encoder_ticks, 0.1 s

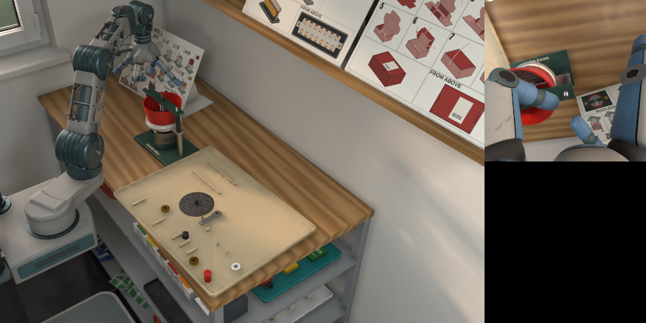R joints -25 -10 27 61 17 92 -16, 571 306 247, -1 0 -100, 82 57 -1, 30, tips 0 -25 128, 124 0 138, 0 24 127, -124 0 138. Torso joints 594. Base. Camera -183 -1283 1263, 47 62 -63, 80 -60 1
1761,1931,2353,2747,2240,3098,1863,30,0,-25,128,124,0,138,0,24,127,-124,0,138,594,0,0,2048

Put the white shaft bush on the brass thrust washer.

1720,2020,2345,2703,2072,3147,1986,30,0,-25,127,124,0,138,0,25,127,-123,0,138,594,0,0,2048
